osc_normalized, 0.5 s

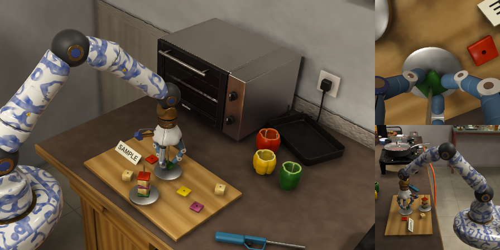R 537 -135 56, 1 0 -100, 87 50 0, 27, tips 0 -26 147, 12 7 142, -21 13 146. Camera -309 -1024 1058, 59 57 -57, 71 -70 5

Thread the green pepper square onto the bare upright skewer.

[-0.002, 0.007, 0.017, 0.000, 0.000, 0.000, 0.52, 0.000, -0.072, 0.009, 0.031, 0.019, 0.009, -0.065, 0.061, 0.017]
